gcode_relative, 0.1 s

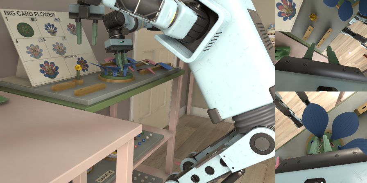R 395 67 870, -34 15 -93, 38 93 1, 15. L 414 290 991, 0 0 -100, -93 -38 1, 40. Base. Camera -219 1121 1085, 44 -86 -25, -88 -47 5

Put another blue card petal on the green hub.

T1 G91 G1 X0.0 Y0.2 Z-2.2 A-0.1 B-0.3 C0.0 S12.6
